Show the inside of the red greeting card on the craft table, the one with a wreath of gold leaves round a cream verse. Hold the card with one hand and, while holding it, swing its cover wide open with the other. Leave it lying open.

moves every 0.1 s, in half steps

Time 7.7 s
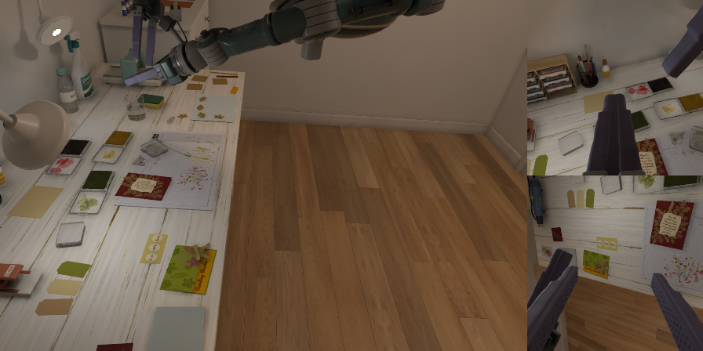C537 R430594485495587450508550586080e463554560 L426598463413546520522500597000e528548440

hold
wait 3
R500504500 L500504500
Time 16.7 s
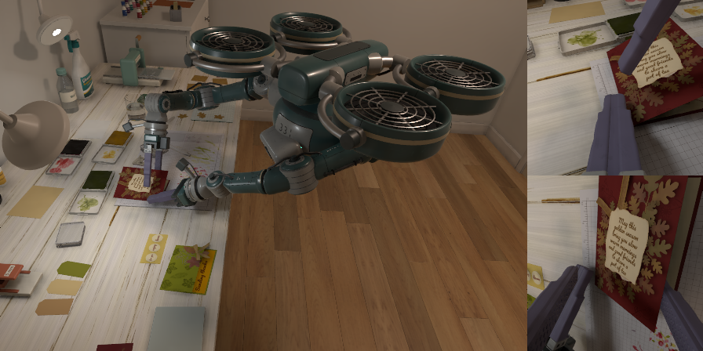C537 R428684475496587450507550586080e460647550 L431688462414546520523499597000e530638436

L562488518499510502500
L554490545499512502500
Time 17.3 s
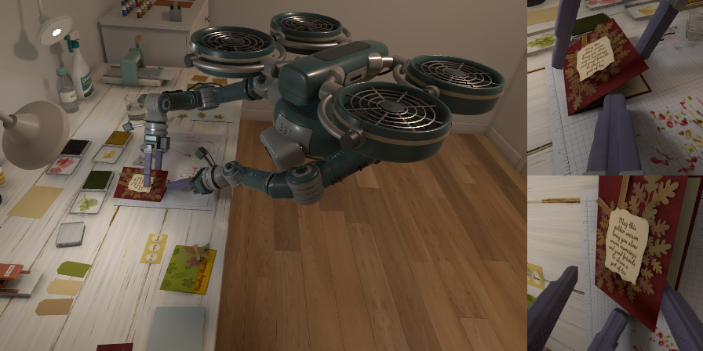C537 R428684475496587450507550586080e460647550 L441686479416546529533500595000e534641430

L490508562
L477510545500504500500
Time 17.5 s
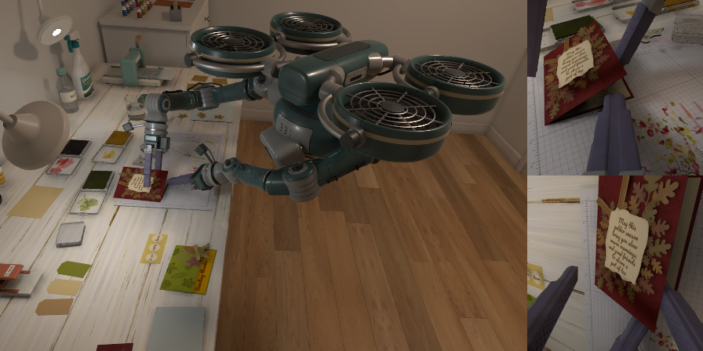C537 R428684475496587450507550586080e460647550 L439687485416546530534500594000e532642434

L471508526
L472506513
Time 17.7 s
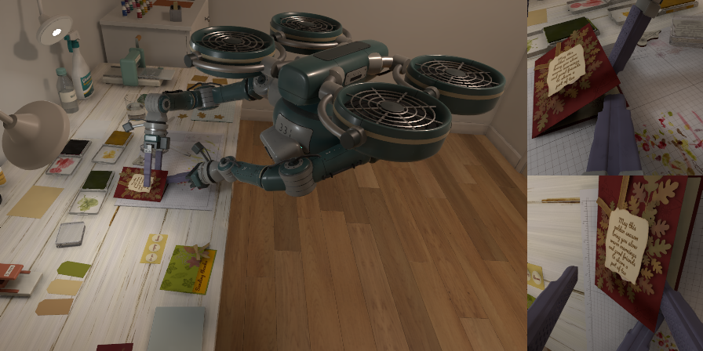C537 R428684475496587450507550586080e460647550 L437688487417546531535500594000e530642439

L483506505
L493508502
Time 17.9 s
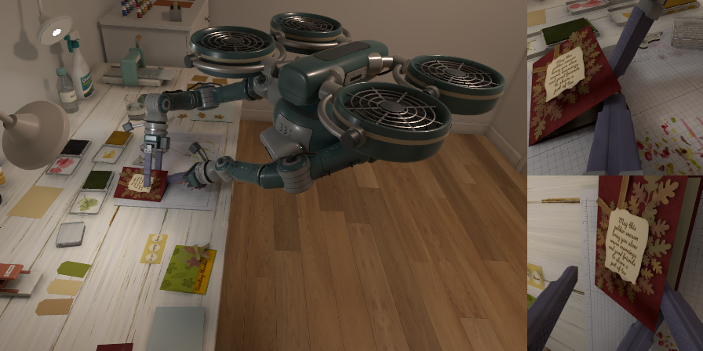C537 R428684475496587450507550586080e460647550 L435689487417546531535500594000e529642441

R500492500
R499480497
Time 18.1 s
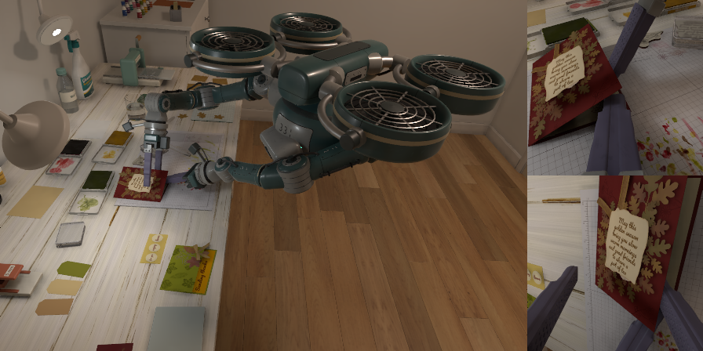C537 R428684475496587450507550586080e460647550 L435689487417546531535500594000e529642442

R496460492
R493446483498500499500
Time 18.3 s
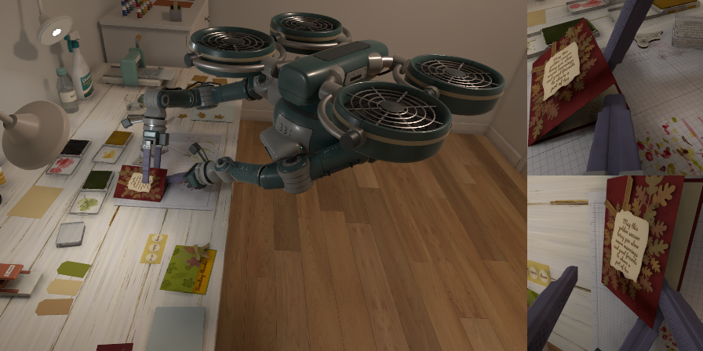C537 R428679474496587450507550586080e460646549 L435689487417545531535500594000e529642441

R491438465497500501500
R491438450497500501500
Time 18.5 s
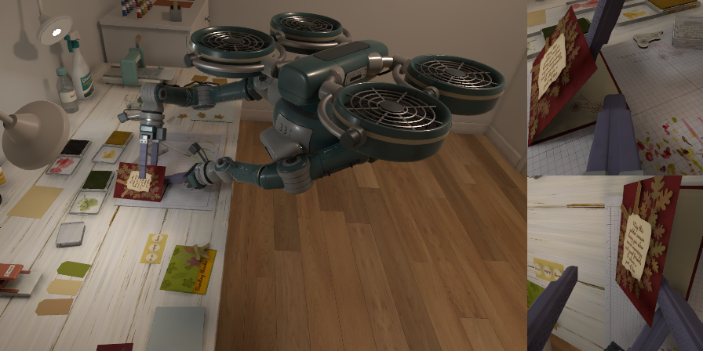C537 R427673471496586450507551586080e458644545 L435689487417545531535500594000e529642441

R488438438496500501500
R487442436496500501500
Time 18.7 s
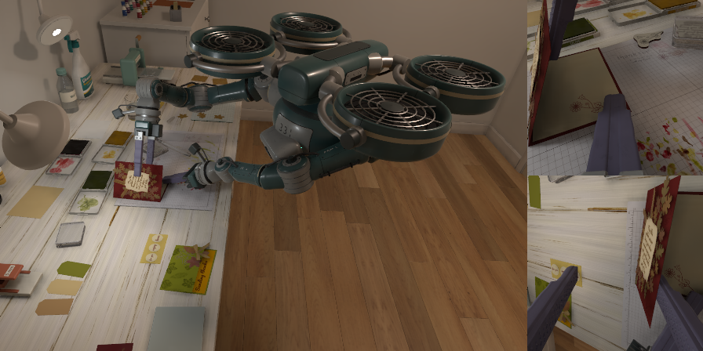C537 R426667465496586448507552585080e456643538 L435689487417545531535500594000e529642441

R487458431495500502500
R487478425495502502500
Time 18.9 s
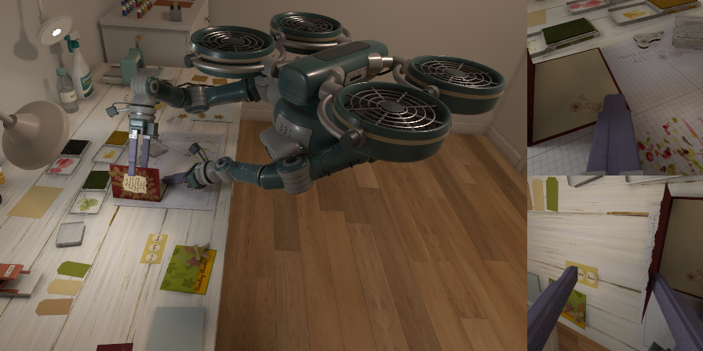C537 R424663458495585447507553585080e455640531 L435689487417545531535500594000e529642441

R486500421495502502500
R486514421492502504500
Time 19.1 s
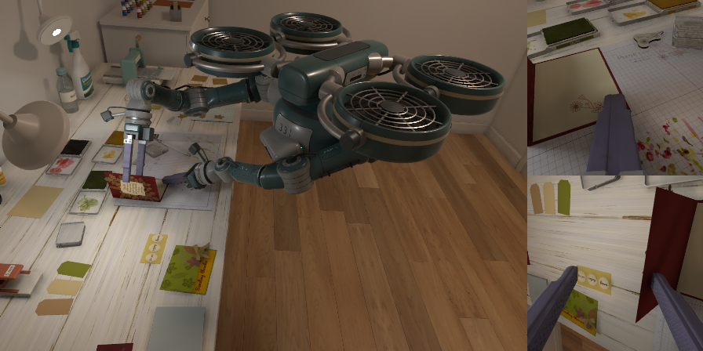C537 R423664450495584446507554584080e455639524 L435689487417545531535500594000e529642441

R487530423
R490542433492502504500
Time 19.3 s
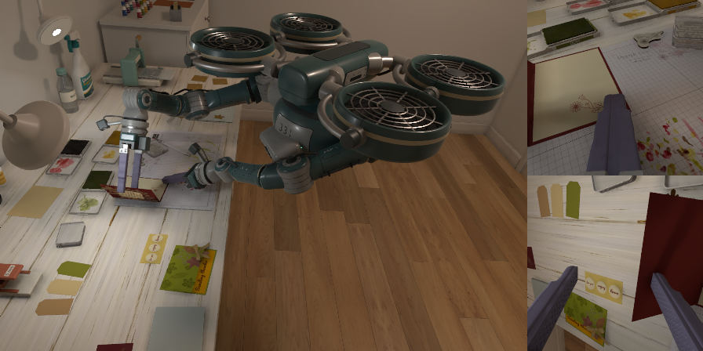C537 R422667443494583445507556583080e456639519 L435689487417545531535500594000e529642441

R494550445
R496556458495502502500
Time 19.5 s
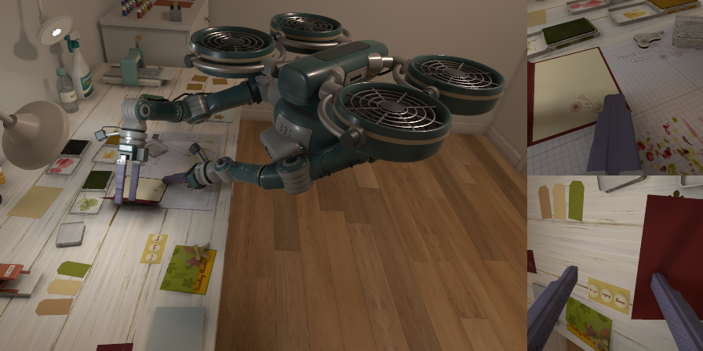C537 R421672438493582443507557582080e457640515 L435689487417545531535500594000e529642441

R499546474495502502500
R499532485
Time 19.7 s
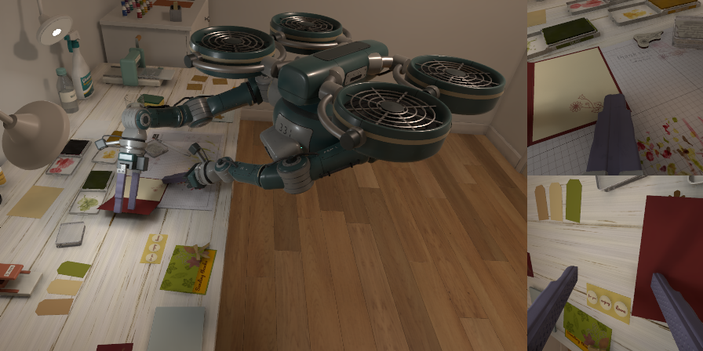C537 R421675436492581442507558581080e458642513 L435689487417545531535500594000e529642441

R500516494
hold
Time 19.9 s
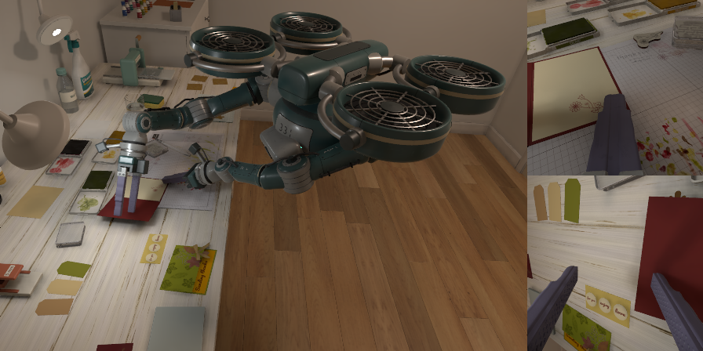C537 R421677435492581441507559580080e459643513 L435689487417545531535500594000e529642441

hold
hold
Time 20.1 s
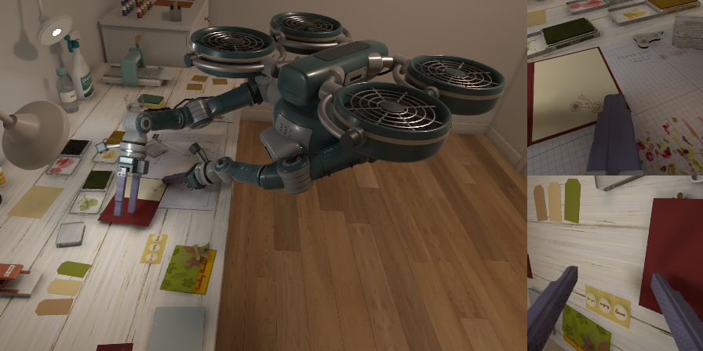C537 R421677435492581441506559580080e459643513 L435689487417545531535500594000e529642441

hold
R501488504
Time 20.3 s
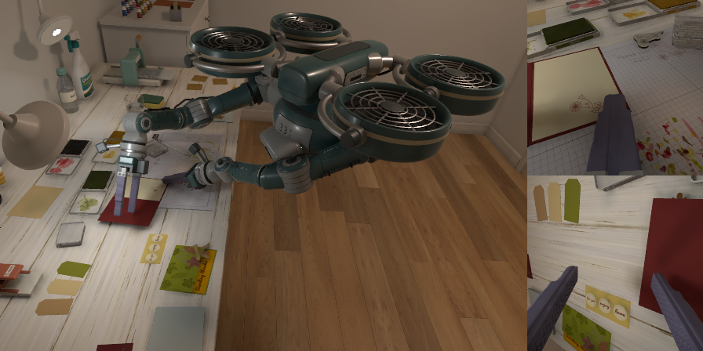C537 R421677435492581441507559580080e459643513 L435689487417545531535500594000e529642441

R502474511
R502454529
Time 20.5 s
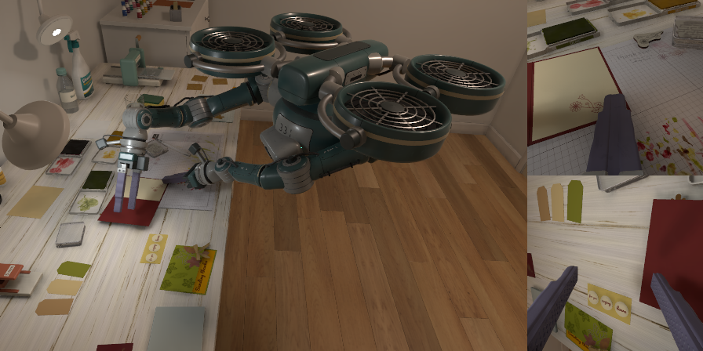C537 R421674436492581441507559580080e458642514 L435689487417545531535500594000e529642441

R504444546
R505442570504498499500 L503496499
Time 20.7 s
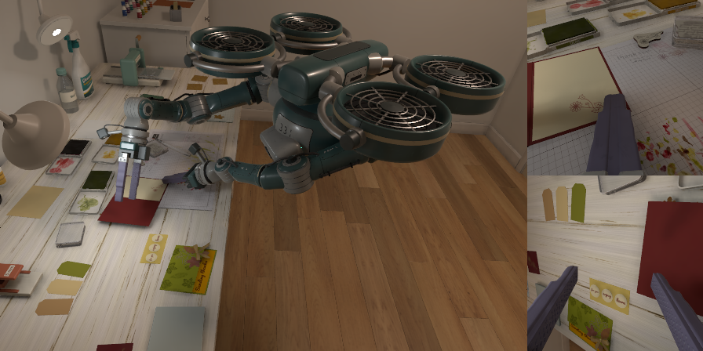C537 R422668441491581441506559580080e457641517 L435689487417545531535500594000e529642441

R508452577507498498500 L505488498
R505472557505498498500 Le503500491
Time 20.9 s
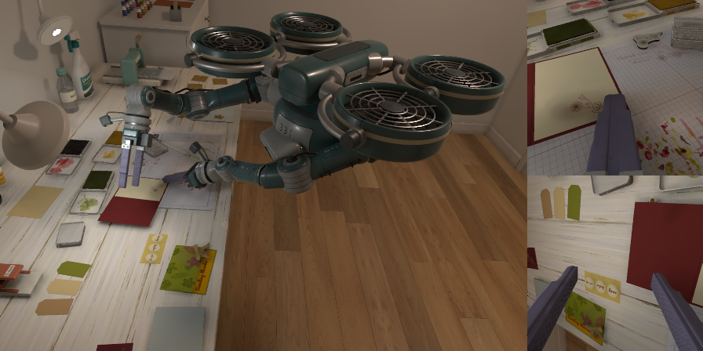C537 R422664449492582443506557582080e455640522 L435688487417546531535500594000e529641441

L501494498
R500498511 L501498496500502500540e508516495
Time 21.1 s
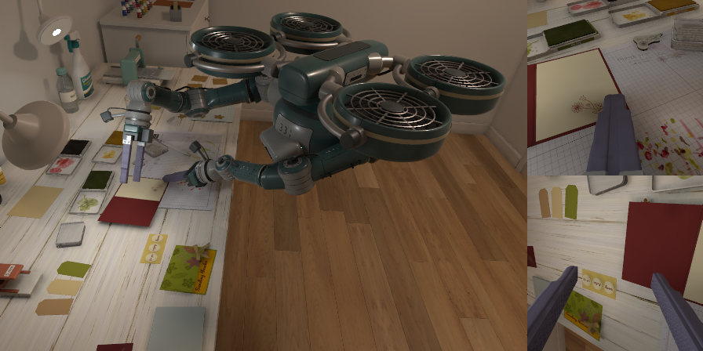C537 R422663450493582443506557582080e455640524 L435687487417546531535500594000e530642440

R504488536503500497500 L507482481500502500540e511504476
R506478570505500498500 L514468462500500500540
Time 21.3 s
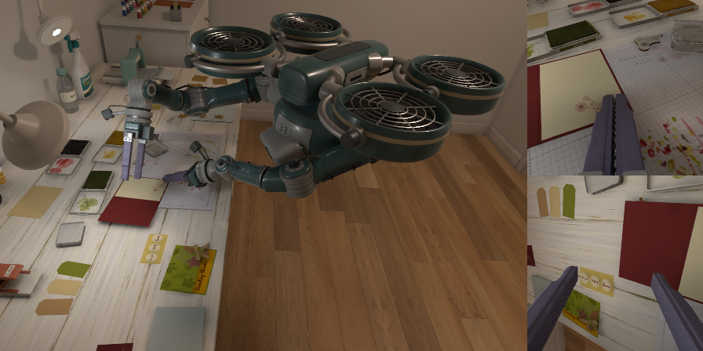C537 R423662454493583444507556583080e455640526 L436685485417546532536500593006e531643439

R511474593507498498500 L520454433500500500540
R516476595507498498500 L525452413500500500540
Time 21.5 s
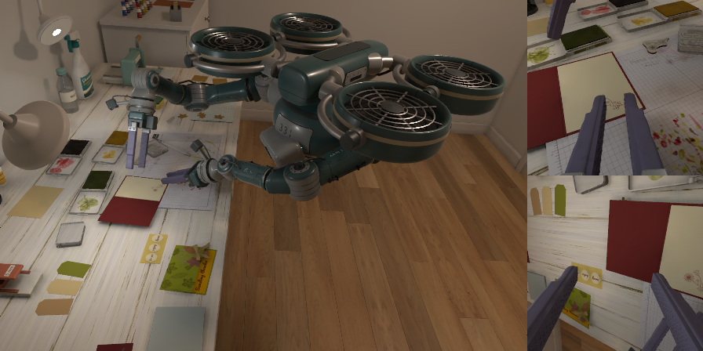C537 R424659464494584446506554584080e454639533 L438681478417546532535500594024e533640432

R521478595506498496500 L526452399500500500540
R525480596506498496500 L526454399500500500540
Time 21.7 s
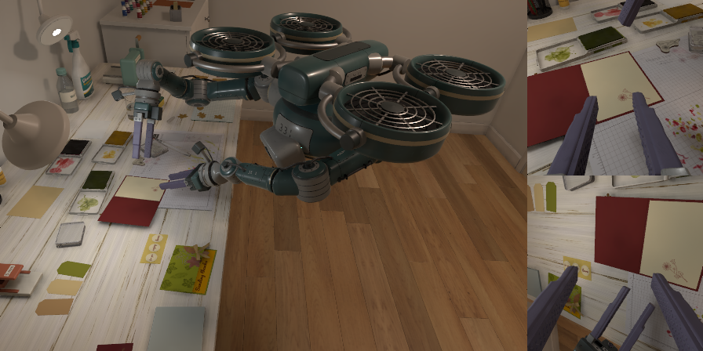C537 R425657471494585447507553584080e455638540 L440677470417546531535500594037e536634425

R529486596 L525460403500500500540
R531490590505498498500 L523466406500500500534
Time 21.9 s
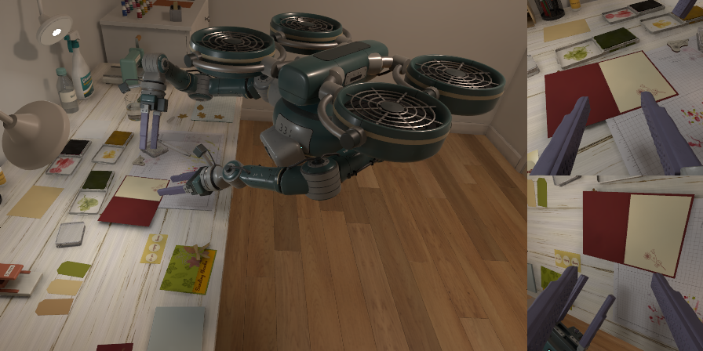C537 R429655482495585448507552585080e456637548 L443672459417546531535500594060e540628419

R526494569 L519476424
R518496545 L514482443
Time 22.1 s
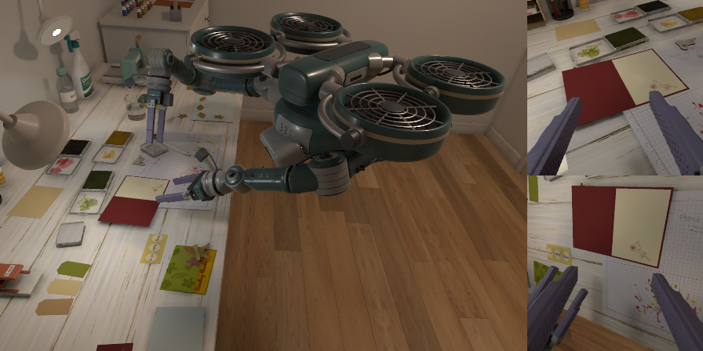C537 R431655488496586449507551586080e459635556 L445670451417546532535500594078e543622416

R509498522 L506490470
hold
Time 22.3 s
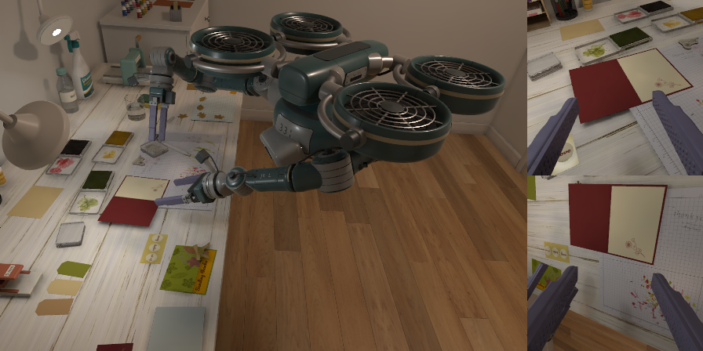C537 R432655490496586449507551586080e460634559 L446669449417546532535500594080e544619415

L499502497
hold
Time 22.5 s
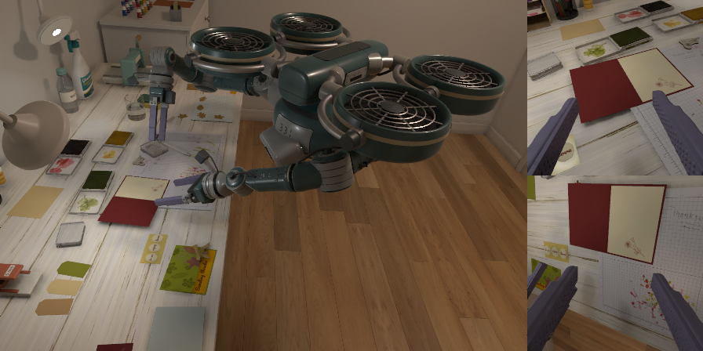C537 R432655490496586449507551586080e460634559 L446669449417546531535500594080e544619415

hold
hold
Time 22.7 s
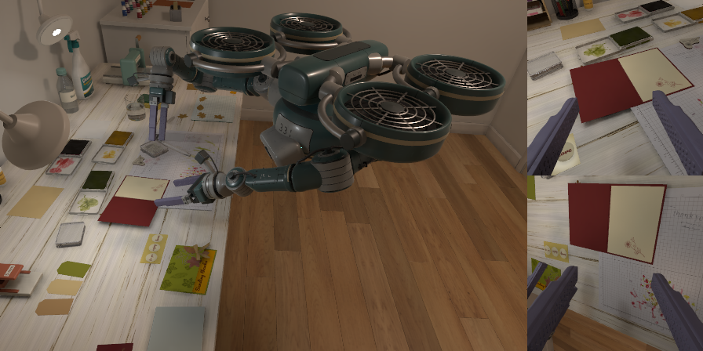C537 R432655490496586449507551586080e460634559 L446669449417546531535500594080e544619415

hold
hold
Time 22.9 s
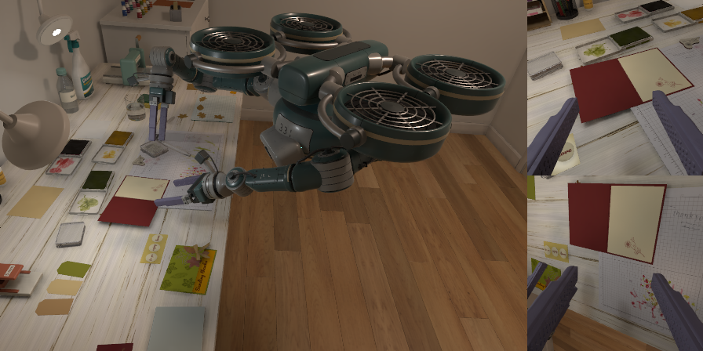C537 R432655490496586449507551586080e460634559 L446669449417546531535500594080e544619415

hold
hold
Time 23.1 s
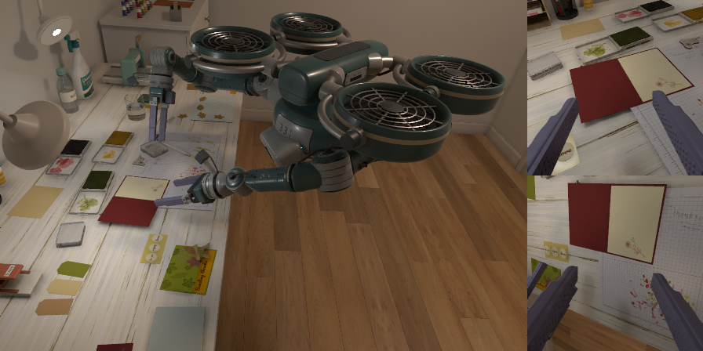C537 R432655490496586449507551586080e460634559 L446669449417546531535500594080e544619415

hold
hold
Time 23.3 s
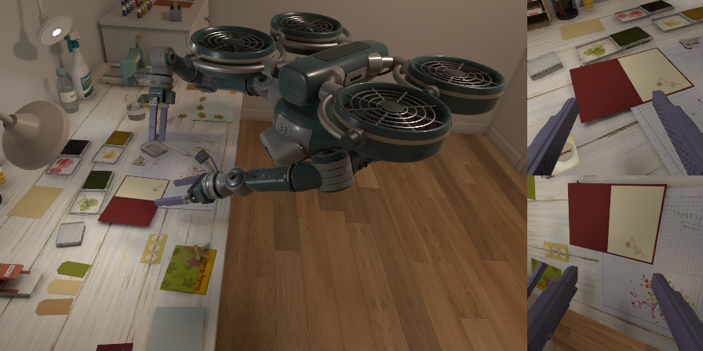C537 R432655490496586449507551586080e460634559 L446669449417546531535500594080e544619415

done
